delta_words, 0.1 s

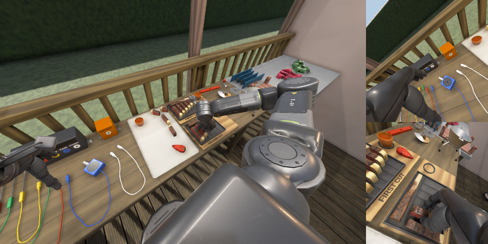R 122 564 443, -29 96 2, 82 23 52, 11, tips 16 33 124, 24 59 126, 6 59 126, -10 43 56, -22 42 51. L -374 377 132, 0 100 0, 65 0 -76, 96, tips 15 12 123, 21 -106 124, 4 -106 125, -13 -107 122, -28 -104 102. Base. Head -41 47. Camera 612, 2 76 65, 100 -3 0

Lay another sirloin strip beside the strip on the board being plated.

R down 1 close 11t500514496i499492498m500493497r500500500l501499500 L right 0t500500500 B500500500 E501500
